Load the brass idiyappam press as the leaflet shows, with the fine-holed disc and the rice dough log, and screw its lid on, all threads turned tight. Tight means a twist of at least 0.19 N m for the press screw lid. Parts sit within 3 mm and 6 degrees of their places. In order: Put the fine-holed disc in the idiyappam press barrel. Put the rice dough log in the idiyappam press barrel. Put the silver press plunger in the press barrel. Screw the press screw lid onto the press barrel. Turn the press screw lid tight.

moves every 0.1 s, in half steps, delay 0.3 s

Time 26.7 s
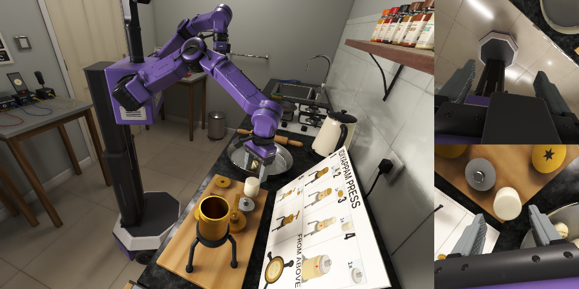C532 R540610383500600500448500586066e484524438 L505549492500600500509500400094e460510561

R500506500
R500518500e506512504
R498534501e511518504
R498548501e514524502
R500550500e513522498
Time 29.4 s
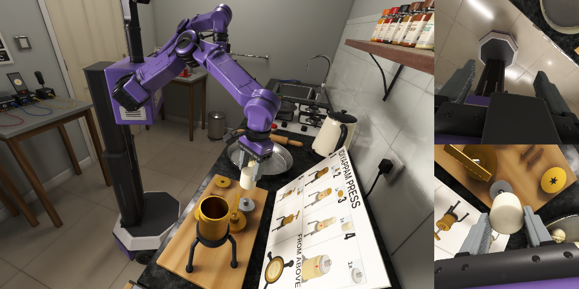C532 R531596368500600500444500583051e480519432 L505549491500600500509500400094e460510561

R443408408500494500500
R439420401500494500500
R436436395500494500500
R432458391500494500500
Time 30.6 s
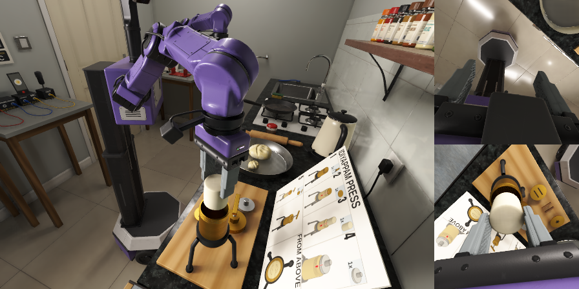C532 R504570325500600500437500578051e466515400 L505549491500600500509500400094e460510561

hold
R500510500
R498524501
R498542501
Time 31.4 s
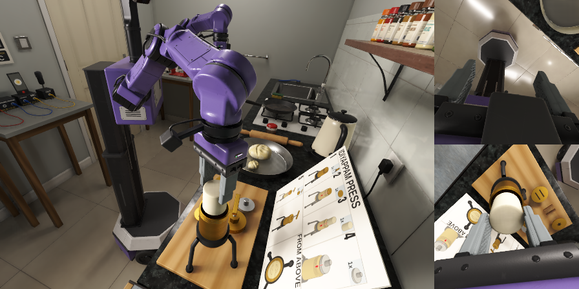C532 R504575325500600500438500578051e466515400 L505549491500600500509500400094e460510561

R499532503e513510503
R499518503
hold
hold
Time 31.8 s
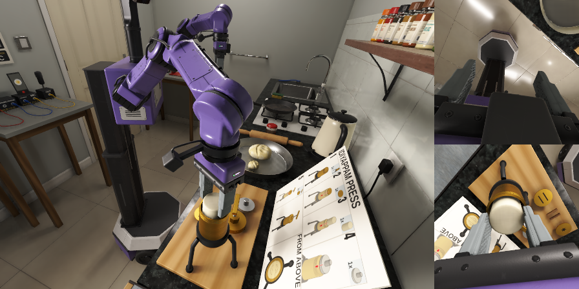C532 R504584325500600500437500578051e468517400 L505549491500600500509500400094e460510561

hold
R498500501500498500507
hold
hold
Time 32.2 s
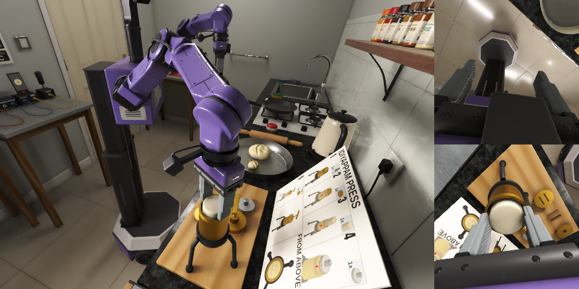C532 R504585325500600500437500578051e469518400 L505549491500600500509500400094e460510561

hold
R501486502
R505472506
R522460531500498500500
R541464560500494500476
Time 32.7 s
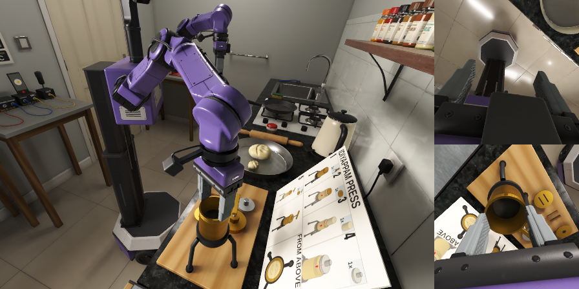C532 R504585325500600500437500577058e469518400 L505549491500600500509500400094e460510561

R558486585500494500500
R564514597500494500500e528490569
R564544596500494500500e534502568
R560568589502492499500e538512562
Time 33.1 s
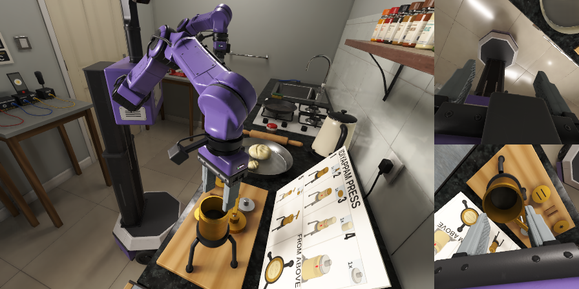C532 R507580329500600500436500577040e469516403 L505549491500600500509500400094e460510561

R553586579502492499500
R548594574502492499524
R547600571500494500500
R546600569500494500500
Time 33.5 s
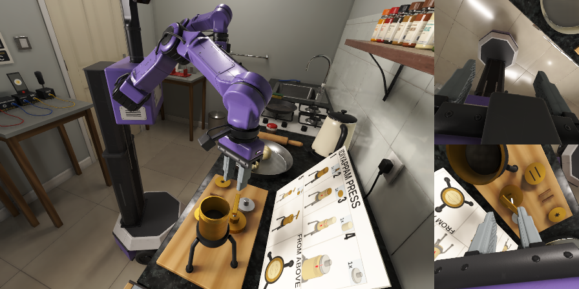C532 R518585345500600500433500574034e474515415 L505549492500600500509500400094e460510561

R545598567500494500500e534542532
R543590563500494500476e531542531
R534574550500494500500
R522552536
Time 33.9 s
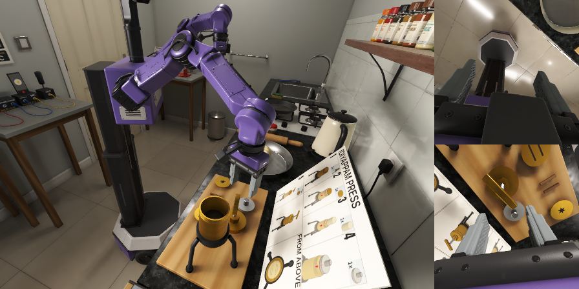C532 R526602357500600500430500571058e480520421 L505549491500600500509500400094e460510561

R513528521
hold
hold
hold
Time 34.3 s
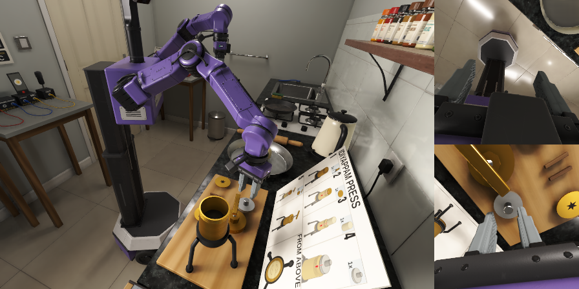C532 R532616366500600500428500569034e485526426 L505549491500600500509500400094e460510561

hold
R500512500
R500526500
R500544500
R499552498
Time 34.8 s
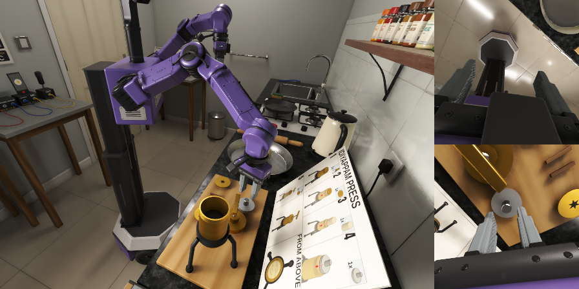C532 R533617367500600500428500569034e485527426 L505549491500600500509500400094e460510561

R500548500
R500538500
hold
R498510501
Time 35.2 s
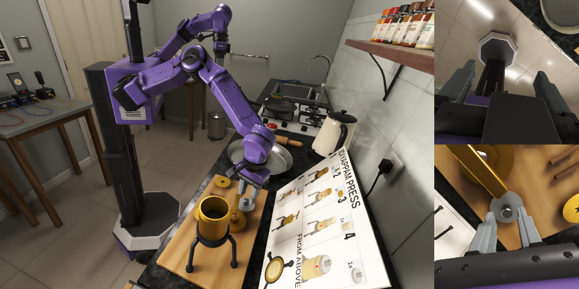C532 R533623367500600500428500569034e486529425 L505549491500600500509500400094e460510561

hold
R498500501500500500478
Re503504505
hold
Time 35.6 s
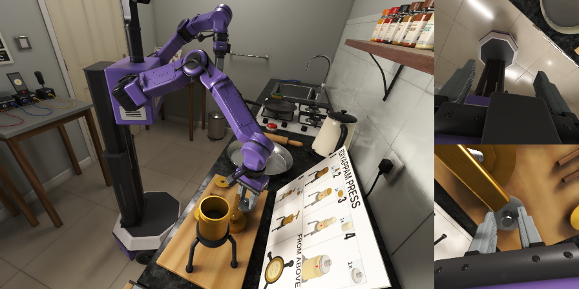C532 R533628367500600500428500569034e487532424 L505549491500600500509500400094e460510561

hold
hold
hold
hold
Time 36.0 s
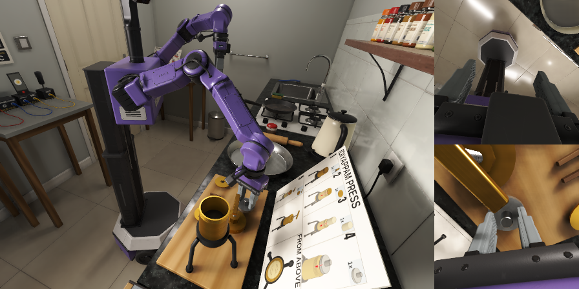C532 R533628367500600500428500569034e488532424 L505549491500600500509500400094e460510561

hold
R500482500
R500460500500498500500
R500422500500492500500
R500392500500488500500e472448512
R497368499500484500500e468442512
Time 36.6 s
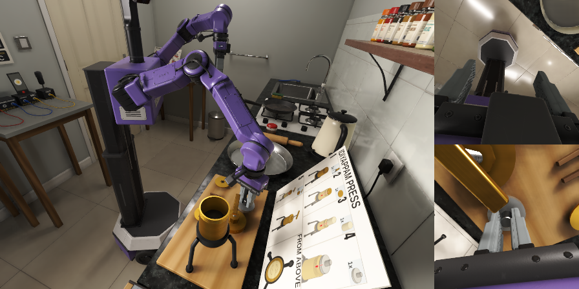C532 R533628367500600500428500569017e488532425 L505549491500600500509500400094e460510561

R495360494500484500500e463442507
R487360482500482500500e460444496
R478364469500482500500e458448483
R466372450500482500500e458454470
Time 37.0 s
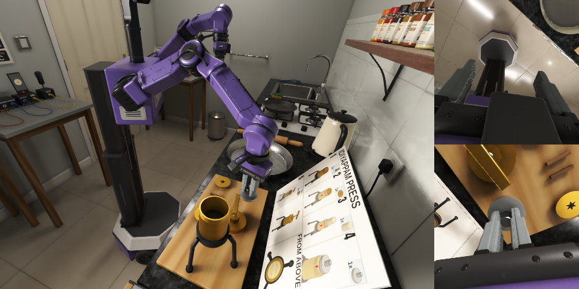C532 R533615367500600500424500565017e484524426 L505549491500600500509500400094e460510561

R456382435502482499500e459462458
R444400419500482500500
R435422405500482500500
R427450394501482502500
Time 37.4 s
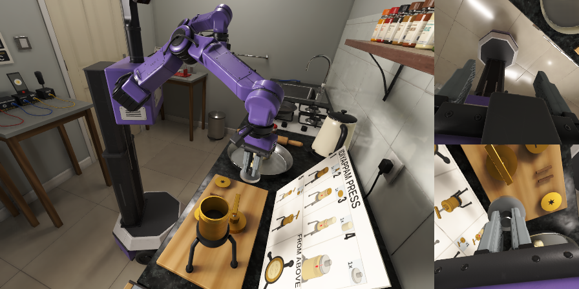C532 R530589362500600500417500556017e477515425 L505549492500600500509500400094e460510561

R423474386501482502500
R423500386500482500500
R426514392498484501500e478520428
R438518412497486499500e485520443
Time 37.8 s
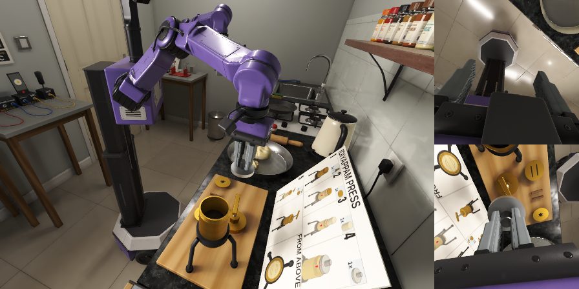C532 R519574347500600500412500547017e470511414 L505549492500600500509500400094e460510561

R455514437e490516458
R476508465e495510476
R491502487500498500500
hold
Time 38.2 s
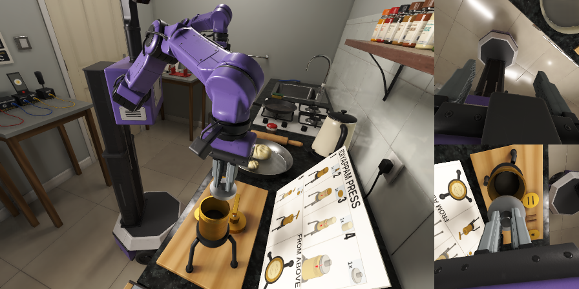C532 R507575329500600501408499538017e465513401 L505549491500600500509500400094e460510561

R500498500
hold
hold
R498510501
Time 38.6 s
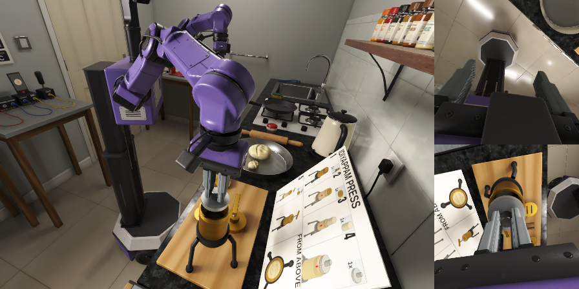C532 R504576324500600500407500536017e464515398 L505549491500600500509500400094e460510561

R499522503
R499528503
R501526502
R501522502
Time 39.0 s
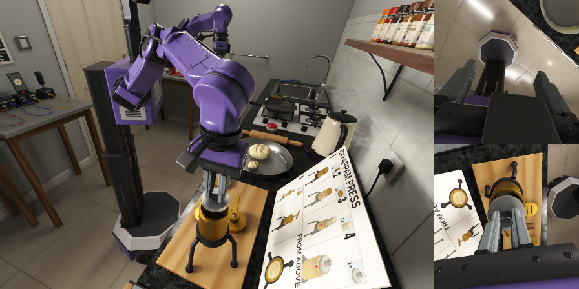C532 R504577324500600501407500536017e464515398 L505549491500600500509500400094e460510561

R500518500
R498512501
hold
hold
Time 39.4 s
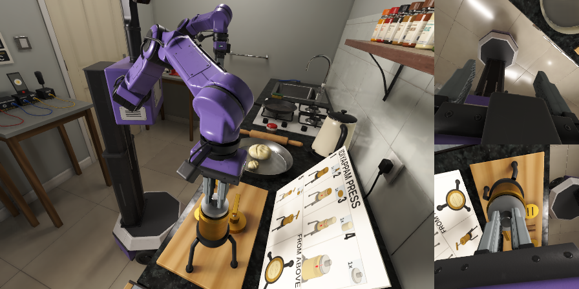C532 R504581325500600501407500536017e465516398 L505549491500600500509500400094e460510561

hold
hold
hold
hold
R501496502
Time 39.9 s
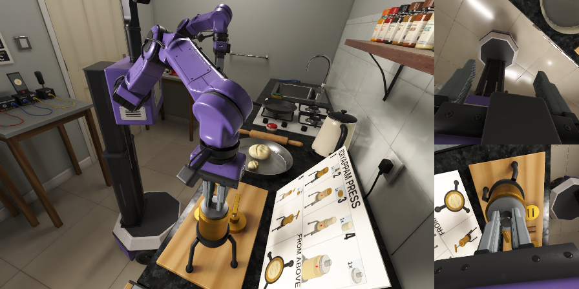C532 R504583325500600501407500536017e466516398 L505549491500600500509500400094e460510561

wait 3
R498510501
R498522501
R498534501
R500536500
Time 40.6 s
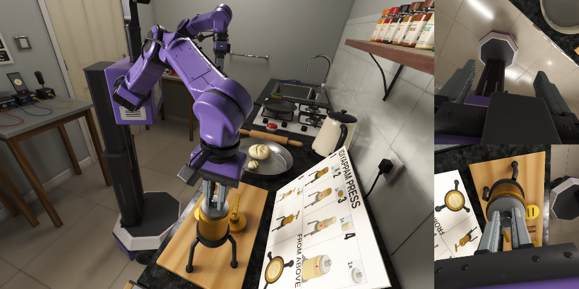C532 R504583325500600501407500536017e466516398 L505549491500600500509500400094e460510561

R500532500
R498526501
hold
R499506503497500499510
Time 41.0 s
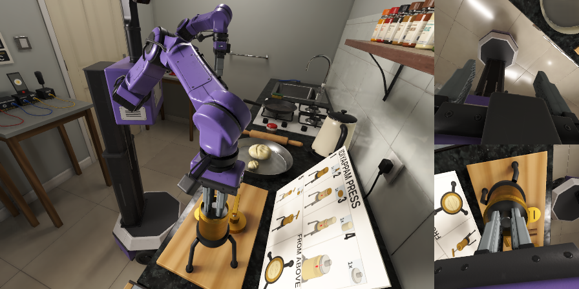C532 R504588325500600501407500536017e466517398 L505549491500600500509500400094e460510561

R501500502497500499506
hold
R500500500500500500500
hold
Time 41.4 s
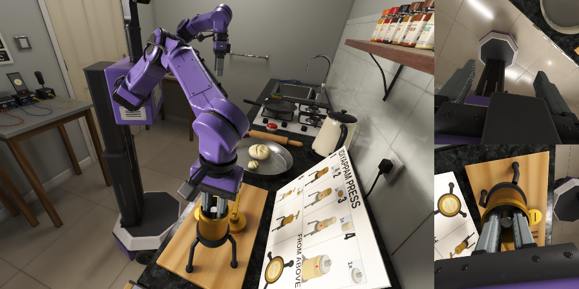C532 R504591325500600500407500536027e467518398 L505549491500600500509500400094e460510561

hold
hold
hold
R499484503e502498504
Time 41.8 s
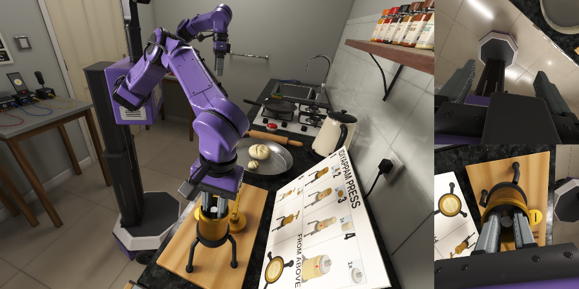C532 R504591325500600500407500536023e467517398 L505549491500600500509500400094e460510561

R499466503500498500500e498492505
R503440510500490500500e492482511
R504428522500480500500e487472518
R513444549500470500500e490466538
R521476574500462500540e498466555
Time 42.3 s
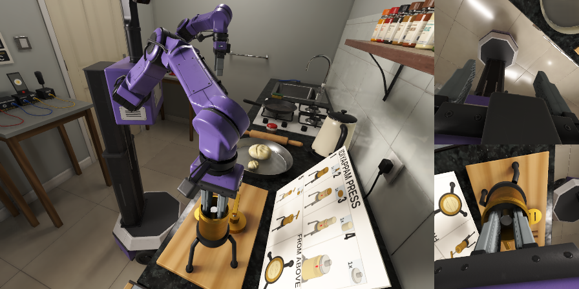C532 R504589325500600500407500536023e467517399 L505549491500600500509500400094e460510561

R530514579500460500540
R538540571500460500540
R542560557501458502524
R545574549501456502460
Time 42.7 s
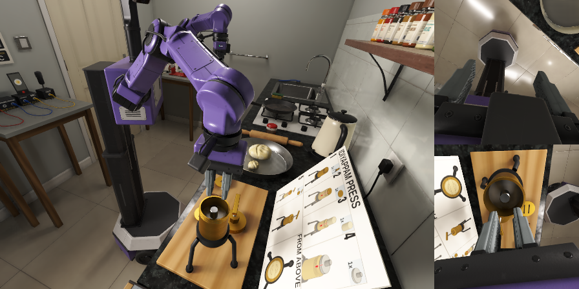C532 R506580331500600500402500522034e466512404 L505549491500600500509500400094e460510561

R550584547502454499460
R549586545502456499500e533526508
R544574538500464500533e530526507
R532554529500474500500e523522506
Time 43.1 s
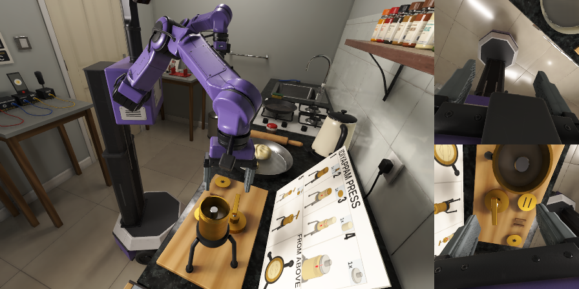C532 R512587341500600500400500500087e468511410 L505549492500600500509500400094e460510561

R519532515
hold
R501504502499498498500
hold
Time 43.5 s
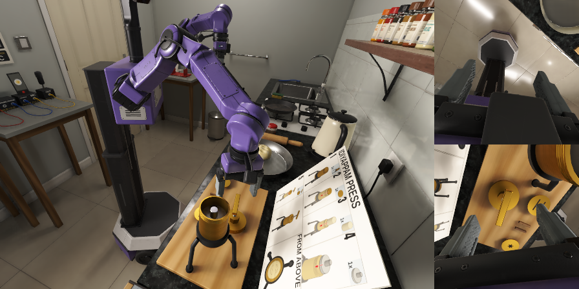C532 R520601349499600500403499475087e473516411 L505549491500600500509500400094e460510561

hold
R501498502500500500500
R500506500
R498518501
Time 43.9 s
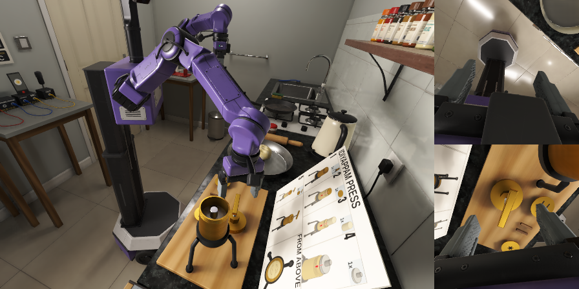C532 R521603350500600500404500472087e474516411 L505549491500600500509500400094e460510561

R498540501
R498560501
R500576500
R500584500
